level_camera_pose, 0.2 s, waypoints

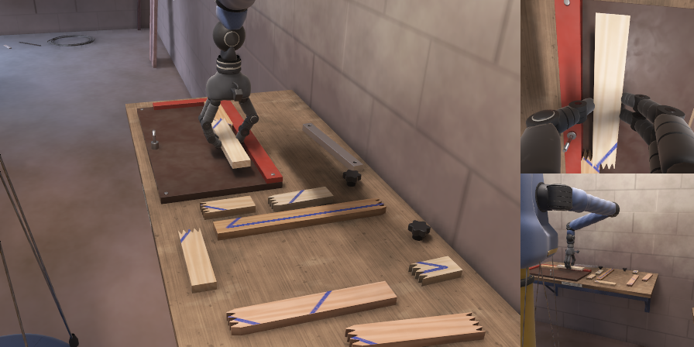R -71 586 1273, -2 100 0, -96 -2 -29, 39, tips 0 -31 176, 15 30 177, -15 30 177. Base. Camera 1475, 1 48 88, 100 -2 0
R482647568498600500404498471039t500500500i500500500m500500500 B500500500

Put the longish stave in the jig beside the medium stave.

R482649568498600500404498472024t500524492i500481494m500481494
